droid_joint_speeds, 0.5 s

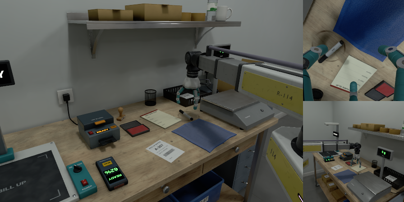R joints 63 122 122 0 -90 -117, 365 -607 130, 0 0 -100, 59 81 0, 112, tips 0 -65 147, 55 32 147, -55 32 147. Torso joints 756. Camera 396 460 553, 16 -92 -37, -98 -18 0

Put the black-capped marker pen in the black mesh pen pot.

[0.01, 0.018, 0.018, 0.00, 0.00, 1.19, 0.46, 0.000, 0.024, -0.002, -0.029, -0.017, -0.004, 0.029, -0.017, -0.004, 0.000]
